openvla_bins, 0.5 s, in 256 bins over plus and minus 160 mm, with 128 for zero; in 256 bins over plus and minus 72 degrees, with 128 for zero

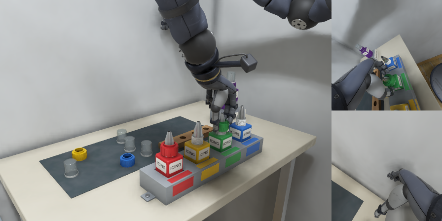R 35 -270 921, 0 94 34, -70 -25 67, 96, tips 15 -12 123, 21 106 124, 4 106 125, -13 107 122, -28 104 102. L 138 29 700, 0 94 34, -60 28 -75, 45, tips 16 -17 124, 23 -77 125, 7 -77 125, -10 -41 65, -22 -40 58. Camera 374, 0 -94 -34

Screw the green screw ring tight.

128 128 128 128 128 128 255 128 128 128 128 128 128 128 128 128 128 128 128 128 128 128 128 128 129 128 47 99 119 128 128 128 128 128 128 128 128 128 128 128 129 128 129 129
